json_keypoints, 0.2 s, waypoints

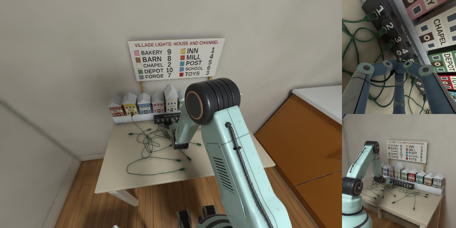R 571 111 868, 88 1 -48, 24 -87 42, 1, tips 0 -12 146, 1 0 140, -11 7 146. Base. Camera 54 199 1503, 69 -10 -71, -14 -99 0
{"arm": {"points": [465.5, 110.0, 925.6, 568.1, 120.1, 863.3, 573.2, 101.6, 872.3], "thumb": [0.0, -12.0, 145.5], "index": [0.7, 0.5, 139.9], "middle": [-10.8, 7.0, 145.9]}, "base": [0.0, 0.0, 0.000]}

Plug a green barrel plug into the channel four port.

{"arm": {"points": [476.7, 109.8, 900.6, 578.4, 117.8, 836.2, 584.0, 96.0, 847.1], "thumb": [0.0, 5.8, 134.7], "index": [-9.8, -6.3, 131.3], "middle": [8.2, -12.0, 129.9]}}
